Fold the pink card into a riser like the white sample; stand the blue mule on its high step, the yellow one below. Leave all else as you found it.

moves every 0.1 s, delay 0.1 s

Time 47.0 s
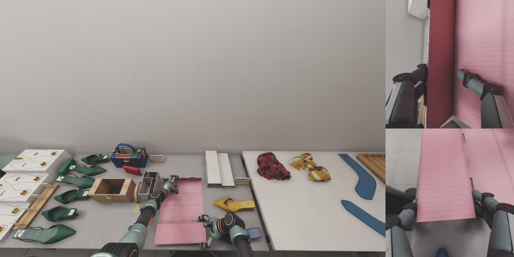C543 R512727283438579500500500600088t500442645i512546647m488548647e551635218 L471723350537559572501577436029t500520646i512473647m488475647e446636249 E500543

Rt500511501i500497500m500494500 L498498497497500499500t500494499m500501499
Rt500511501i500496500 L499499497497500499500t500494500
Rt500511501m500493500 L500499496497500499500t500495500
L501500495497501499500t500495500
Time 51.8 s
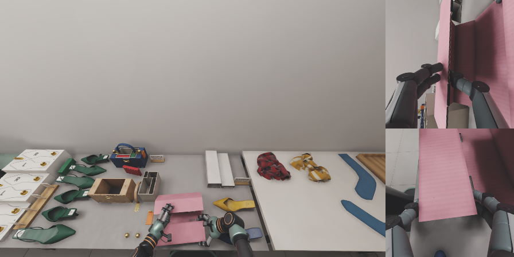C543 R511727284438579500500500600087t500445645i512547647m488550646e551635219 L470705304542535584502592461005t500499642i512479646m488475647e445629198 E500543

L497482510490499498500t500515502i500491500m500492500
L499484509490500499500t500528503i500481500m500484500
L499485508490500499500t500533503i500472500m500478500
L499486508490500499500t500534502i500472500m500474500
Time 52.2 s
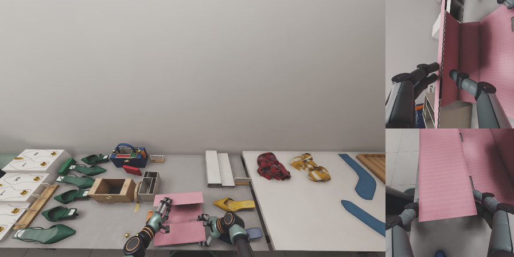C543 R511727284438579500500500600087t500445645i512547647m488550646e551635219 L469698307542546578504585448036t500519645i512467646m488464647e444628195 E500543

L500488507490500498500t500533501i500476500m500477500
L500490507490501498500t500531500i500476500m500474499
L501492506490501498500t500522500i500485501
L501494509487502498500t500513499i500490499
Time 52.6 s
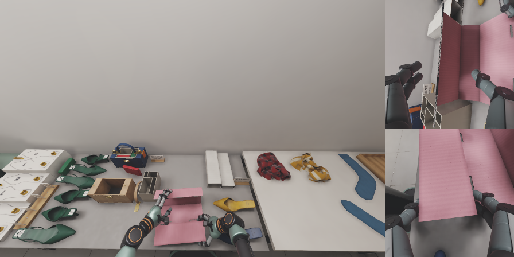C543 R511727284438579500500500600087t500445645i512547647m488550646e551635219 L468694310544555571505577437108t500558646i512434647m488433647e443628197 E500543

L502496511484502497500t500508500i500499500m500498500
L503499513482502497500t500506499i500502499m500502500
L504502512481501496500t500503499m500505500
L504502511480501496500i500502500m500505500
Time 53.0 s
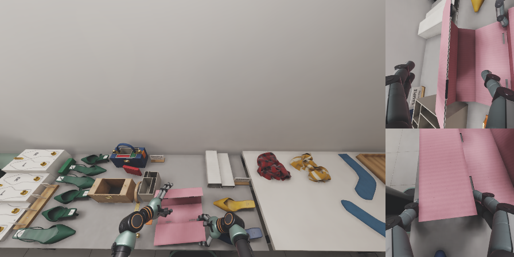C543 R511727284438579500500500600087t500445645i512547647m488550646e551635219 L469693313547566558506564423123t500569646i512430647m488427647e442631203 E500543

L505503508480502496500
L506504505480502496500
L506506503480501496500
L506508503480500496500
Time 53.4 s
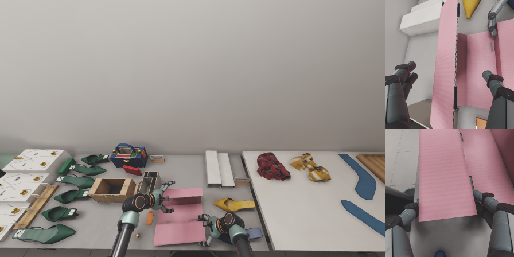C543 R511727284438579500500500600087t500445645i512547647m488550646e551635219 L471695316553578534508536407120t500569645i512432647m488432647e441636220 E500543

L505510500481501496500
L505508489484501497500
L504506474489500499500
L505505460496500500500
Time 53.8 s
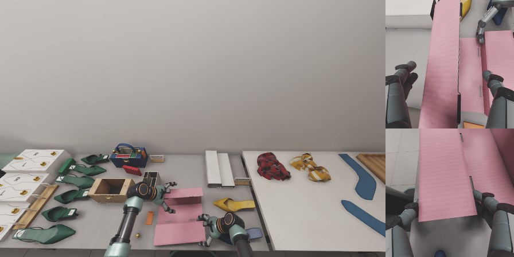C543 R511727283438579500500500600087t500445645i512547647m488550646e551635218 L474699313557581514508511401120t500569645i512432647m488432647e441637226 E500543

L505506453502500500500
L505512451510500500500
L504517456516500501500
L503521465519501501500
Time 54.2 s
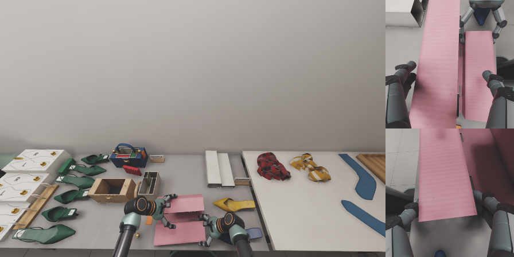C543 R511727284438579500500500600087t500445645i512547647m488550646e551635219 L475703296557580520508518402121t500569645i512432647m488430646e443632206 E500543

L502523474520501501500m500503501
L502523482521500501500m500504502
L501521488519499502500m500505502
L500513494512499502500
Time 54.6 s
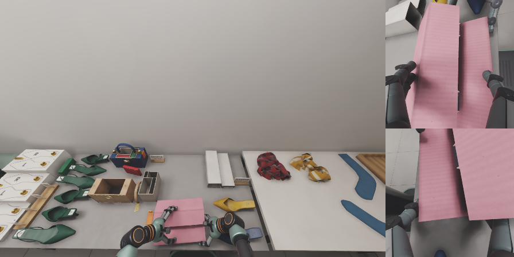C543 R511727284438579500500500600087t500445645i512547647m488550646e551635219 L476712287555572542508546411122t500569645i512432647m488429646e444627194 E500543

L500508497t500500501m500506502
hold
L500508503503501501500t500504500m500506501
Lt500506499
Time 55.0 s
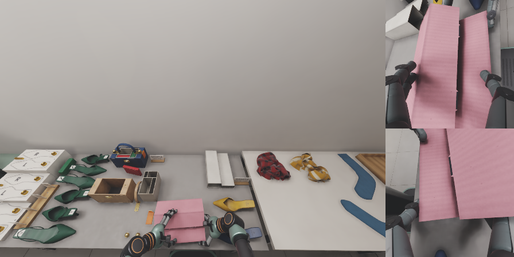C543 R511727284438579500500500600086t500445645i512547647m488550646e551635220 L476712286555571545508549413116t500565646i512432647m488431647e444627194 E500543

Lm500505501
Lt500507499
Rt500508500i500494500m500491500
Rt500503500i500498500m500497500 Lt500508498
Rt500499500i500501500m500501500 Lt500509498m500503501
Rt500498500i500502500m500502500
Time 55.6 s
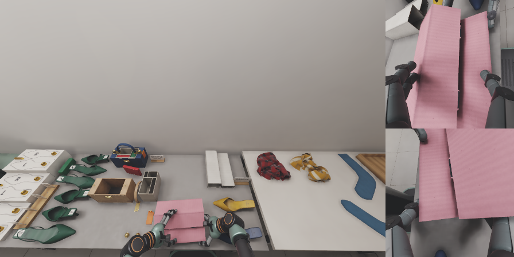C543 R511727284438579500501500600088t500444645i512548647m488551646e551635220 L476712286555571545508548413116t500566646i512432647m488433647e444627195 E500543

Rt500497500i500503500m500503500 L501508501t500510498m500502501
Rt500496500i500504500m500504500 Lt500510497
Rt500490500i500514500m500513500
Rt500483500i500517500m500523499 Lt500510497
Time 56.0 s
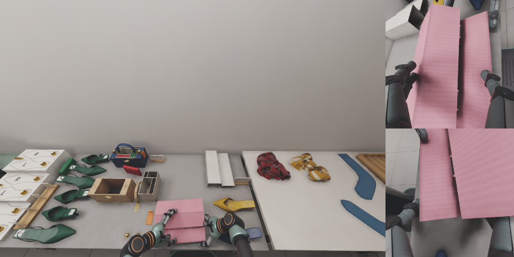C543 R511727284438579500500500600098t500439645i512554647m488556647e551635219 L476712286555571545508549413118t500567647i512432647m488432647e444627194 E500543

Rt500487501i500517500m500525498 Lt500511496
Rt500494501m500513499
Rt500496499i500507499m500501500 Lt500511496
Rt500498500m500495502 Lt500511496
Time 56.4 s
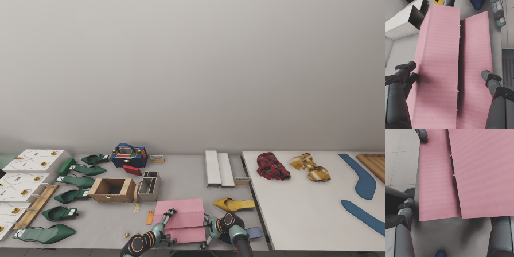C543 R511728284438579500501500600126t500426646i512571647m488578646e551635219 L476712286555571545508549413119t500568646i512432647m488432647e444627194 E500543

Lt500511496
hold
Ri500501500m500499500 Lt500512497
Lt500512497m500503500
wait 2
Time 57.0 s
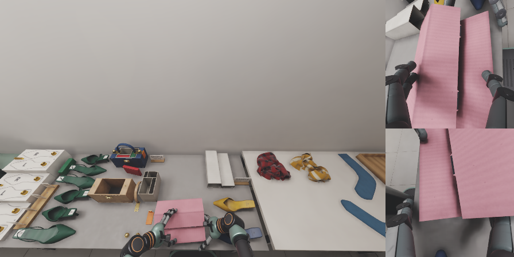C543 R511727284438579500501500600126t500424646i512574646m488574647e551635219 L476712286555571545508549413119t500568646i512432647m488432646e444627194 E500543

R500499500 Lt500512496
R502497500500499500500 Lm500502501
R506493500500498500500
R517481502500496500500
R527469505498494499500 Lt500513496
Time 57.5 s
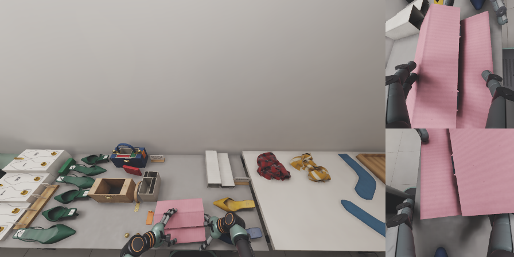C543 R513725284438579499499500600126t500424646i512574646m488574647e552635218 L476712287555571545508549413120t500568646i512432647m488432646e444627194 E500543

R530463514494495499500
R525465524489497500500
R513470536486499500500 Lt500513495m500503501
R502475545484500499500
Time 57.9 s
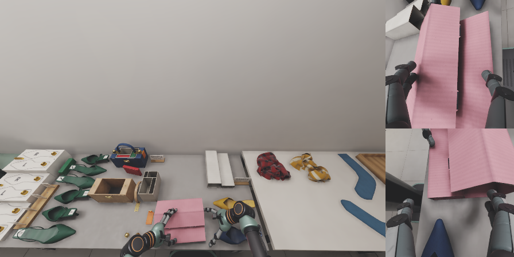C543 R524711291439579488493510599126t500424646i512574646m488574647e560637227 L476712287555571545508549413120t500568646i512432647m488432646e444627195 E500543

R492482549485500499500
R488486548487500499500 Lt500513495
R490492530491500499500
R495497510
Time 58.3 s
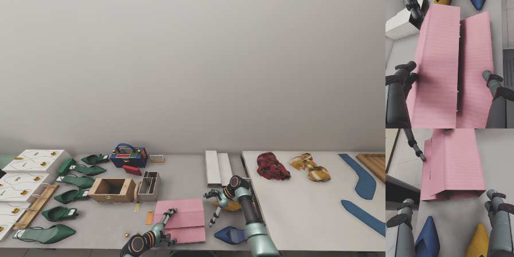C543 R521704308440576473493529595126t500424646i512574646m488574647e557636250 L476712286555571545509549413121t500569645i512432647m488432646e444627194 E500543

R499500500500500500500
hold
R497501499 Lm500504501
R482509500499500500500 Lt500512496
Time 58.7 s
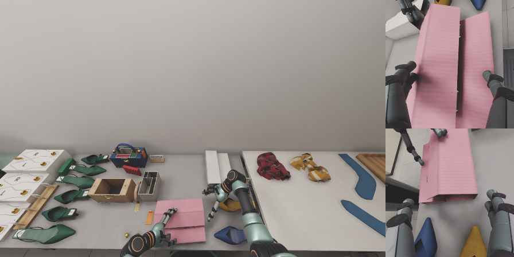C543 R521704309441575472493530595126t500424646i512574646m488574647e557636250 L476712287555570545509549413121t500570645i512432647m488431646e444627194 E500543

R468517499498500500500
R468521499
R477521499 Lt500511497
R489514500
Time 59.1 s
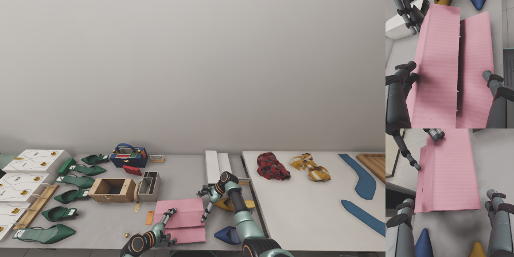C543 R510711308440575470493532594126t500424646i512574646m488574647e550634255 L476712286555571545509549413121t500570645i512432647m488432646e444627194 E500543

Lm500504502
hold
hold
Lm500504501
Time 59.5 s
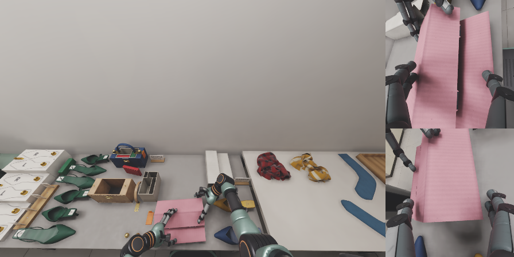C543 R508713309440575471493532595126t500424646i512574646m488574647e549634255 L476712286555571545509549413120t500569646i512432647m488432647e444627194 E500543

hold
R500500501
hold
R499500502 Lt500512496
R499500501
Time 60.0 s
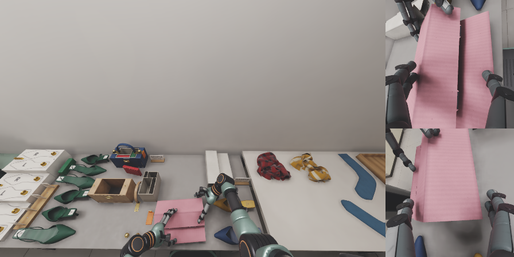C543 R508713309441575471493532595126t500424646i512574646m488574647e550634256 L476712286555571545509549413120t500569646i512432647m488432647e444627194 E500543

hold
hold
Rt500509500i500491500m500492500 Lm500503500
R500500501t500512500i500488500m500488500
R500500502i500488500m500489500 Lt500512495
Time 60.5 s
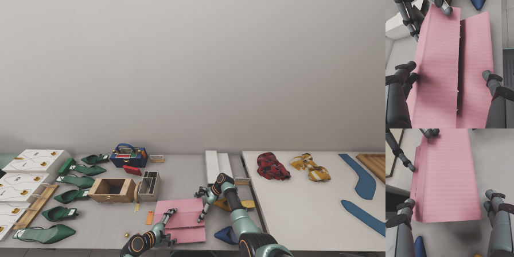C543 R508714309440575471493532595117t500432646i512566647m488566647e550634256 L476712286555571545509549413120t500569646i512432647m488432647e444627194 E500543

R500499503t500507499i500489499m500490499
Rt500495500i500489500m500489500 L501508498
R499500502t500494500i500488500m500489500
R499500502t500503501i500498500m500498500
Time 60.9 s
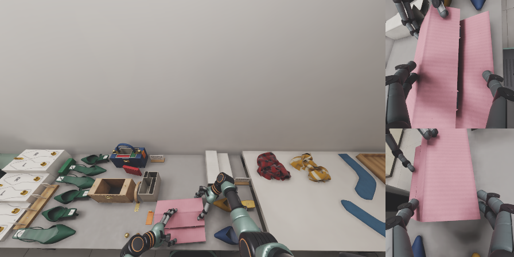C543 R508713310440575471493532595107t500430646i512553647m488556647e550633257 L476712286555571545509549413120t500569645i512432647m488433646e444627194 E500543

Rt500517502i500493501m500492501 Lt500511496m500502501
R500500501t500528503i500486501m500485501
Rt500527502i500481500m500480501
R499500502499500500500t500523501i500476499m500475499 L500507498t500511497m500502501
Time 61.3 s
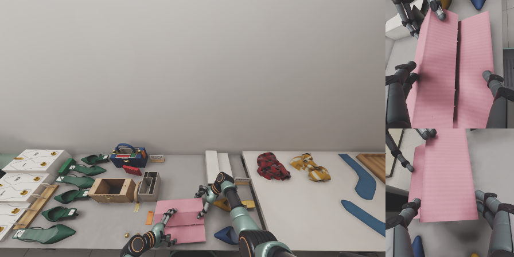C543 R508714311440575471493532595091t500443648i512550647m488553647e550633258 L476712286555570545509549413121t500570645i512432647m488432646e444627194 E500543

R499499501t500522498i500476497m500475498
R499499500t500521498i500477498m500475498
R500499500i500478497
R500499500 Lt500509497
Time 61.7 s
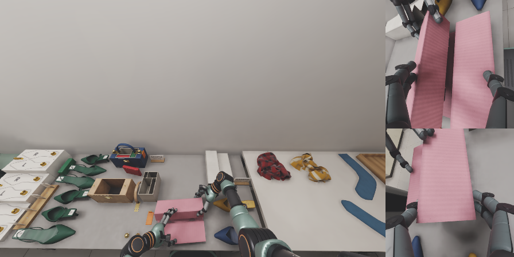C543 R508714311440575471494532594084t500447646i512547647m488549647e550633259 L476712286555570545509549413122t500570645i512432647m488430646e444627193 E500543

R500499500 Lm500506502
R500500500500499500500 L500507497
Rt500517500i500480498m500478498 L500507497504501502500t500508498m500507502
R500500499501500500500t500516500m500479498 Lm500508502
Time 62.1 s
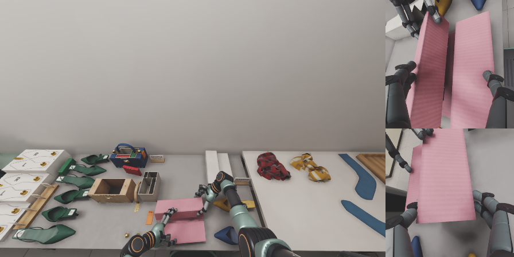C543 R508714312441575471494532595083t500447646i512546647m488549647e550633259 L476712286555570546509550414123t500570645i512432647m488430646e444627193 E500543

R500501499501500500500t500515500i500481498m500480498 Lt500507498
R500500499501499500500t500515500m500481498 Lm500508502
Rt500514501i500483499m500482499
Rt500513501i500484499m500484499
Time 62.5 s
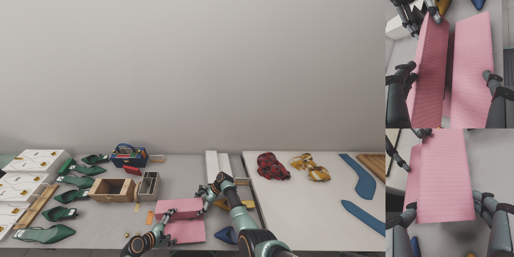C543 R508714312441576473494530595084t500446646i512546647m488548647e550633258 L476712286554570546509550414121t500569646i512432647m488432646e444627193 E500543

Lt500507497
Rt500512500i500485499m500485499
R500500499500500500500i500486499m500486499 L501507498503501501500
R500504495507500501500t500511500i500487499 L500509500498501501500
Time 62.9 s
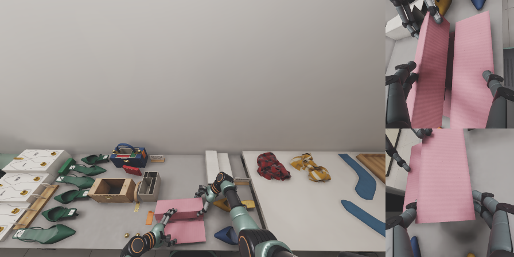C543 R508714312441576473494530595085t500445646i512546647m488548647e550633258 L476712286554570546509550414120t500569645i512432647m488432647e444627193 E500543

R501508490514500501500t500511501m500487499 L500512503493502500500t500507498
R501511485518499501500m500488500 L500512503491501500500
R501512484518499501500m500489500 L500513503491501500500
R501511485514500501500t500510501i500487500 L500514503489501501500
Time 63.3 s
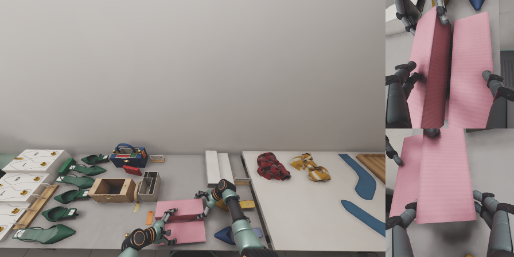C543 R508717309439579491493506600085t500444645i512546646m488547647e549636243 L476714288556575535509537407117t500569645i512432647m488437648e443629199 E500543

R501510488509500500500i500488500m500490500 L500515503487501500500t500507498m500501500
R501508492504499500500 L500513501491501501500m500501500
Rt500510501i500485500m500488500 Lt500506499m500503501
Rt500511501i500482499m500486500 L499509499497500501500
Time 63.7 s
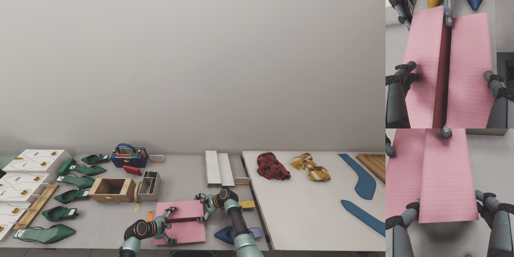C543 R508718308438578501494494600086t500446646i512549646m488549647e549637238 L476716289556578527508527404124t500572644i512432647m488430645e443632204 E500543

R500505494497500499500t500512501i500480499m500485500 Lt500503500m500506503
Rm500484500 Lm500507503
Rt500513500 Lt500502499
Rt500510501i500485500m500488500 Lm500508503
R501505493t500503500i500495500m500496500 L499509499498500500500t500501499
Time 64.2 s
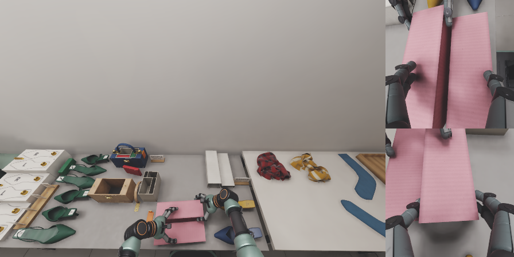C543 R508718308438579500494495600086t500446646i512549646m488549647e549637238 L476716289556578527508527404124t500571645i512432647m488430646e443632204 E500543

R501505492t500499500i500501500m500501500 L499509499499500500500m500509504
R501505492t500497500i500502500m500502500 Lm500510504
R500505493t500495500i500501501m500501501 L499508499500500501500t500500501
R500503494t500494500i500500501m500500501
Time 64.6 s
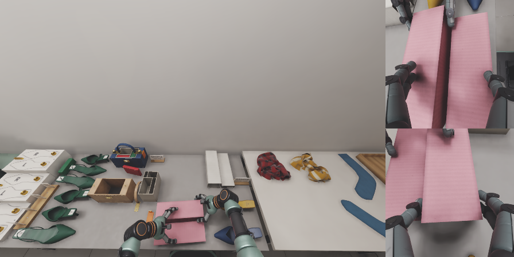C543 R509719307438579500494496600095t500444646i512556646m488556646e549637237 L476715289556578528508528404124t500572644i512432647m488430647e443631203 E500543

R500502495t500495500i500504501m500504501 L500508498500500501500t500499501m500510503
Rm500503500 L500508498501500501500t500498501m500505502
Rt500499499m500502500 L500507498502500501500t500494502i500503501m500504501
Lt500492502i500505501m500505501
